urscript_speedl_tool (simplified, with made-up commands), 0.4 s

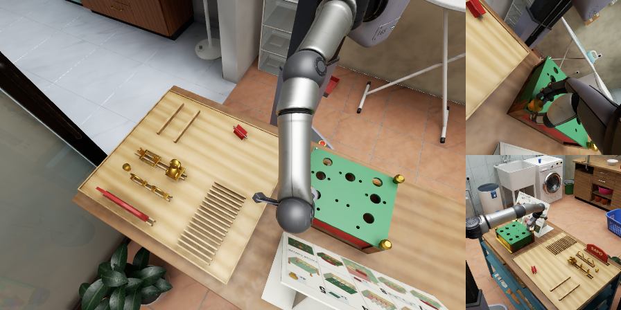R 160 633 198, 0 100 -1, 63 1 77, 24, tips 11 18 104, 20 57 105, 6 53 105, -9 36 47. Base. Camera 748, -2 88 48, 100 3 0

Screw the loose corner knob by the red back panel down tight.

speedl(in_tool([0.006, -0.001, 0.000, 0.00, -0.01, -2.04]), a=5)
rq_move(154)
set_thumb([0.003, 0.003, 0.000])
set_index([0.000, 0.003, 0.000])
set_middle([0.000, 0.014, 0.000])
set_ring([0.000, -0.007, 0.016])
set_base([0.000, 0.000, 0.000])
